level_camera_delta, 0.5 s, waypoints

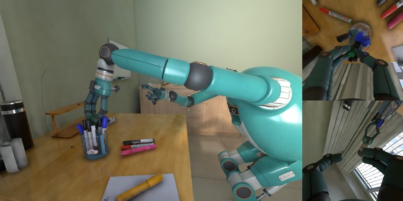R -41 108 763, -74 -28 -61, 42 52 -74, 42, tips 0 -30 129, 12 29 131, -12 29 131. L -220 156 481, -35 94 -4, 75 25 -61, 12, tips 0 15 145, 12 -13 147, -12 -15 147. Camera 303, -1 21 98, 100 5 0

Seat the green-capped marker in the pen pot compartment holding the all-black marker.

R500500500500500500501t500500500i500501500m500500500 L537446501494517499530t500515500i500484500m500485500
